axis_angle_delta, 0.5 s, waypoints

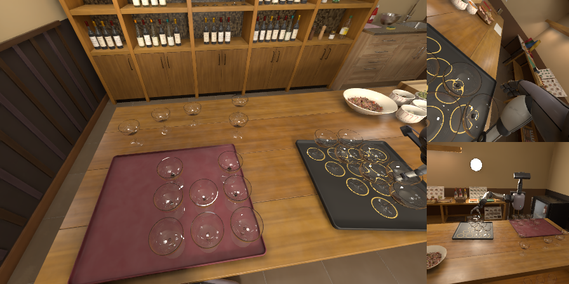R 442 -552 1074, 0 0 -100, -15 -99 0, 81, tips 13 -19 99, 18 97 99, 3 98 100, -11 98 97. Base. Camera 130 7 1498, 68 9 -72, 13 -99 0

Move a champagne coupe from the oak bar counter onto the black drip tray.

position: 0.0 0.0 0.1; thumb: 0.0 0.0 0.0; index: 0.0 0.1 0.0; middle: 0.0 0.0 0.0; ring: 0.0 0.1 0.0
base: 0.0 0.3 4.6
